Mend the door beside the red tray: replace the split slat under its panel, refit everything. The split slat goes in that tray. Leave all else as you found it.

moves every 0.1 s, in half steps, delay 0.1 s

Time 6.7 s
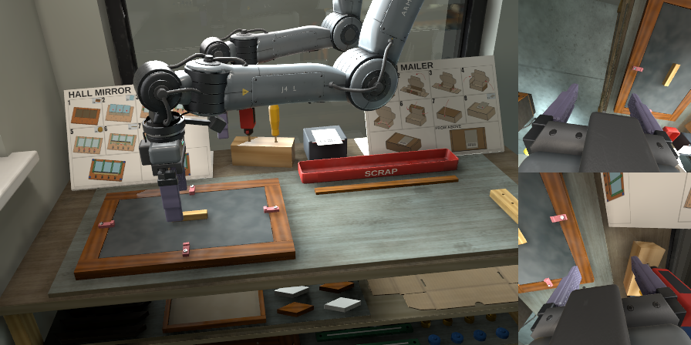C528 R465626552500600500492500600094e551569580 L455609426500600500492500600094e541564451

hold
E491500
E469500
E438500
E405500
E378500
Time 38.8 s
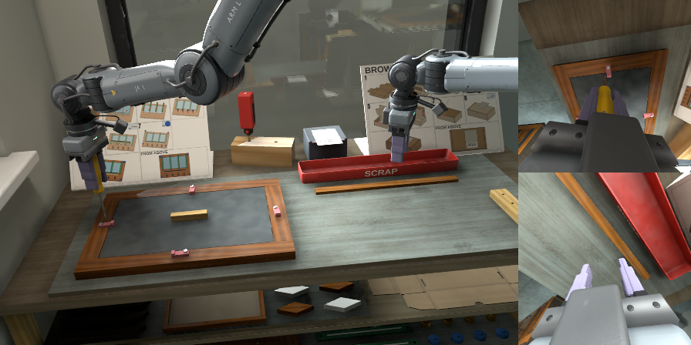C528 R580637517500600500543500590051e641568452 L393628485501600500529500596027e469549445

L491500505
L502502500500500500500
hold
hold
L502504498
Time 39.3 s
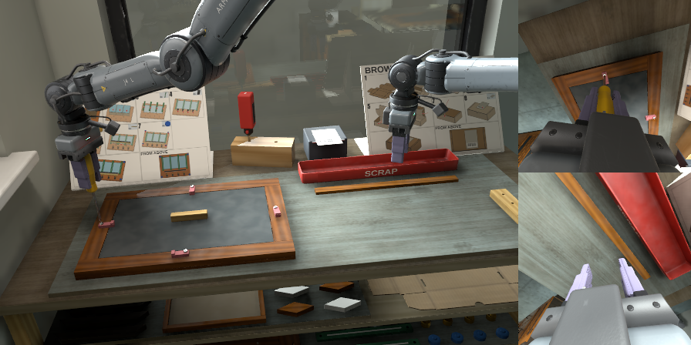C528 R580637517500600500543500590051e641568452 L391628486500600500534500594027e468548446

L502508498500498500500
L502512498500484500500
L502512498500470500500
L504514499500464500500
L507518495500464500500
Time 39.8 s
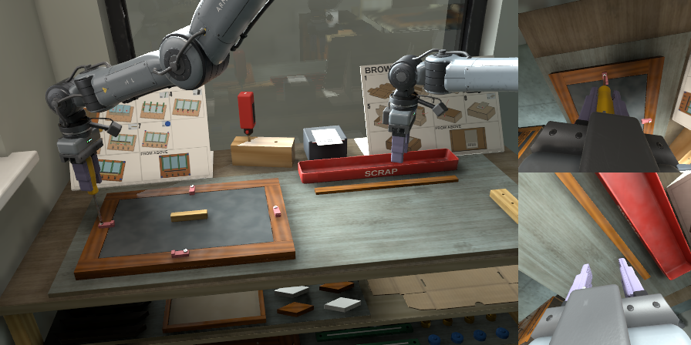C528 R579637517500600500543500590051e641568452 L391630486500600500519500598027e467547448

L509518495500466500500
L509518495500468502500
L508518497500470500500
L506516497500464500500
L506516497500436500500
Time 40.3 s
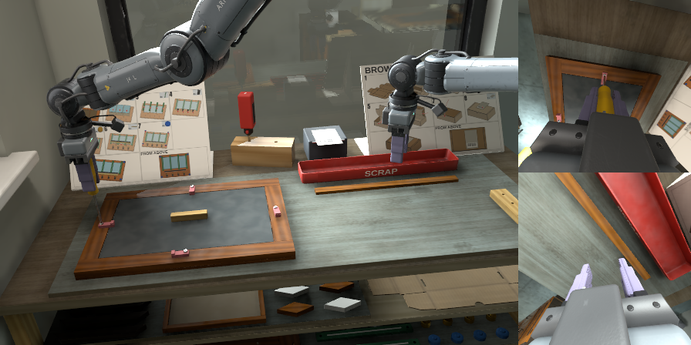C528 R579637517500600500543500590051e641568452 L391630486500600500488500599027e467545450

L506516497500406500500
L506516497500392500500
L509516495500398500500
L509516495500436500500
hold
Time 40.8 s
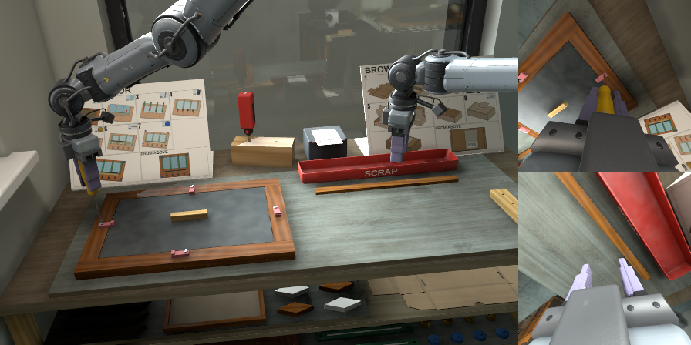C528 R579637517500600500543500590051e641568452 L391630486500600500418500558027e464538456

L508516497500496500500
hold
L506514497
L502500500500508500500
L500486500500514500500
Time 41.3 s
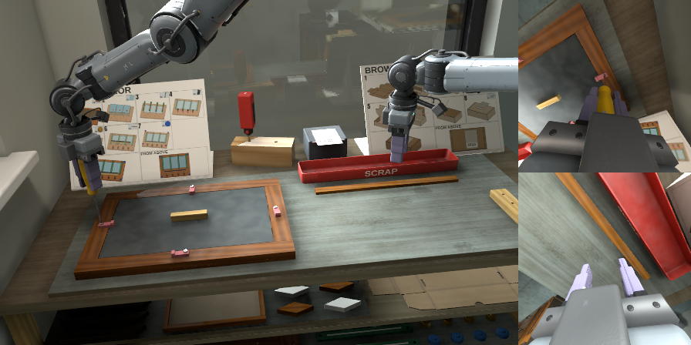C528 R579637517500600500543500590051e641568452 L391630486500600500416500555027e464538456

L516484488500520500500
L534494474500524500500
L537516479500526498500
L519526496500526498500
L504516515500526500500
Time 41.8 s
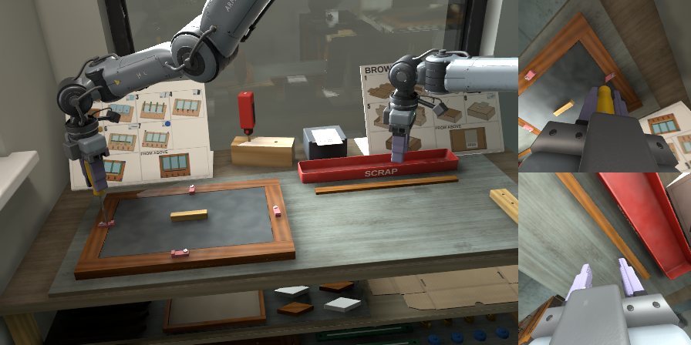C528 R580637516500600500543500590051e641568452 L397630482500600500429501571027e472547453

L503504525500526500500
L500500528502526500500
L494500528502526500500
L491500523500526500500
L485498520500524500500
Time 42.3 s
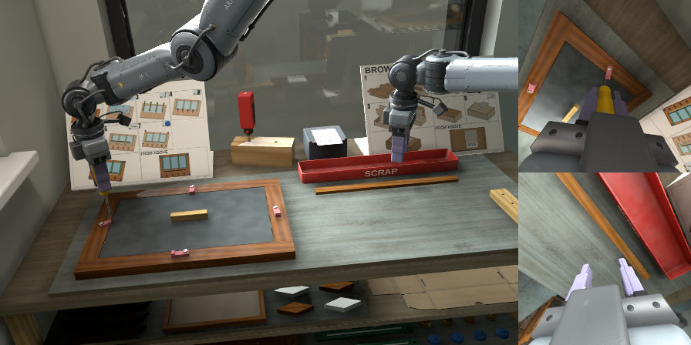C528 R580637517500600500543500590051e641568452 L397632489501600500449500586027e470544455

L480498516500524500500
L478496513500526500500
L487484506502526500500
L503474506502526500500
L532480520500526500500
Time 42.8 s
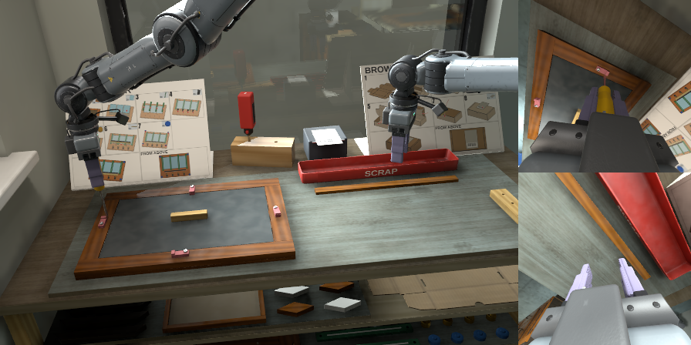C528 R579637517500600500543500590051e641568452 L393629492500600500471500596026e467542455

L556488537500526500500
L572494550500526500500
L580496555500524500500
L583496559500524500500
L583498559500526500500
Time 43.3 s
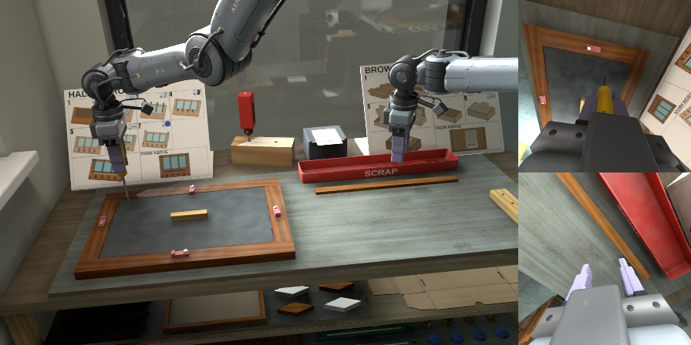C528 R580637517500600500543500590051e641568452 L410626504500600500495500600026e481551456

L583502559500526500500
L583504559500526500500
L583504559500526500500
L579506557500524500500
L567508547500524498500
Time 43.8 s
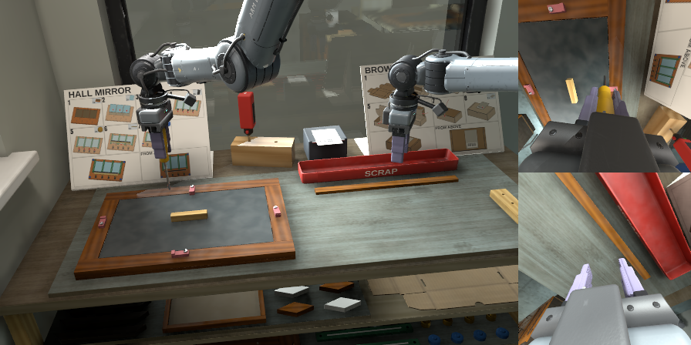C528 R580637517500600500543500590051e641568452 L433627520500600500520500598026e493554458

L548506534500524498500
L526502519500516500500
hold
hold
hold
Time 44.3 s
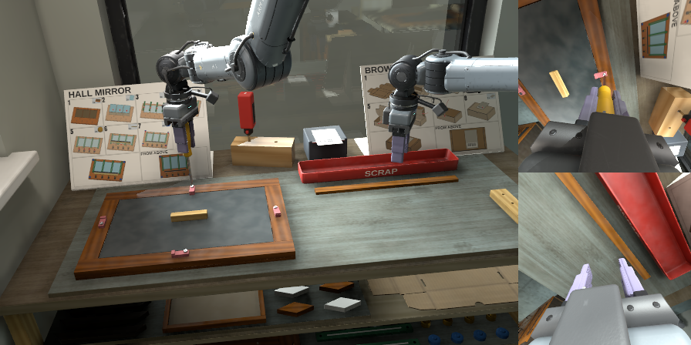C528 R580637517500600500543500590051e641568452 L442628527500600500534500594026e495554460

L500504498
L500510498500496500500
L500512498500484500500
L500512498500472500500
L502514496500464500500
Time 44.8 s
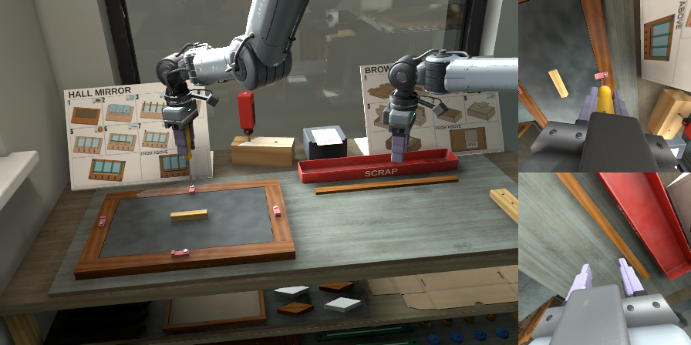C528 R580637517500600500543500590051e641568452 L442630526500600500526500597027e495553461

L505518493500462500500
L505518493500466500500
L505518493500468500500
L505518493500470500500
L505516493500464500500
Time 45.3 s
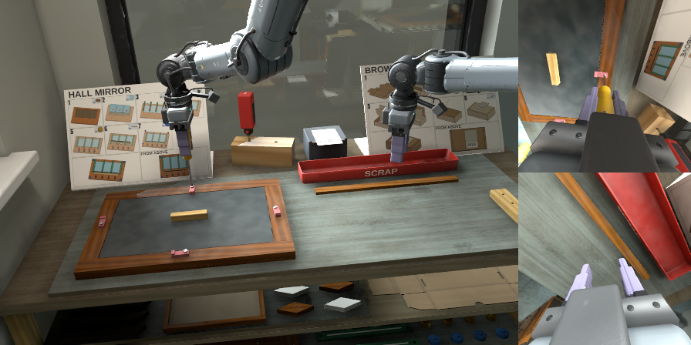C528 R579637517500600500543500590051e641568452 L442630526500600500494500600027e496551464

L505516493500436500500
L505516493500406500500
L505516493500392500500
L505516495500398500500
L505516495500436500500
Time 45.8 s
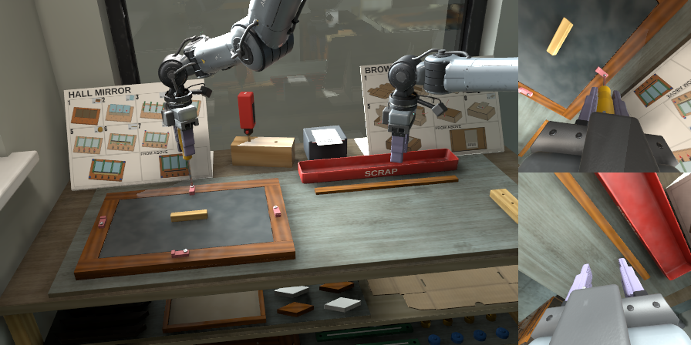C528 R579637517500600500543500590051e641568452 L442630526500600500428500569027e497545472

hold
hold
hold
L502498500500506500500
L496484501500512500500
